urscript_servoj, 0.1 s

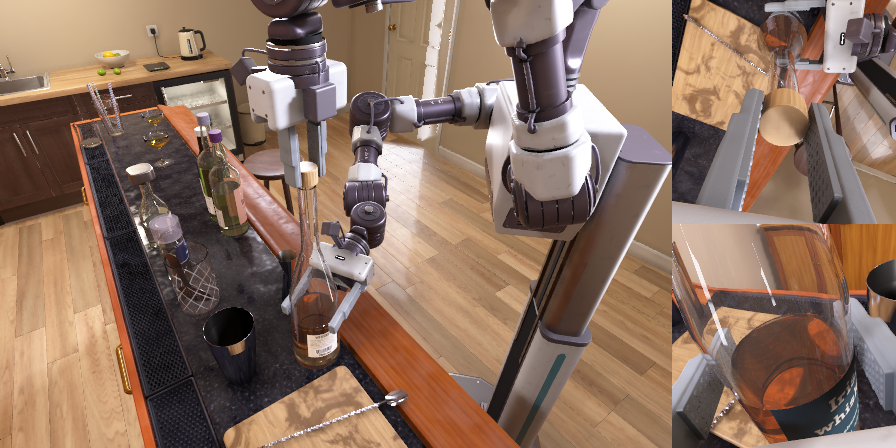R joints 90 -15 -115 90 14 -30 -84, 433 399 151, 27 95 -17, 96 -28 -1, 78. L joints 162 -1 131 86 61 74 159, 428 381 395, 0 0 -100, -55 -84 0, 30. Torso joints 871. Camera 288 809 647, 19 -79 -59, -98 -22 -2
servoj([1.5781, -0.2550, -2.0114, 1.5761, 0.2484, -0.5289, -1.4645]) # right
rq_move(63) # right
servoj([2.8335, -0.0151, 2.2885, 1.5092, 1.0625, 1.2931, 2.7794]) # left
rq_move(182) # left
set_torso([0.871])

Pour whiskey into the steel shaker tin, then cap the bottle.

servoj([1.5793, -0.2531, -2.0110, 1.5803, 0.2530, -0.5313, -1.4669]) # right
rq_move(86) # right
servoj([2.8211, -0.0320, 2.2684, 1.5317, 1.0616, 1.2660, 2.7594]) # left
rq_move(254) # left
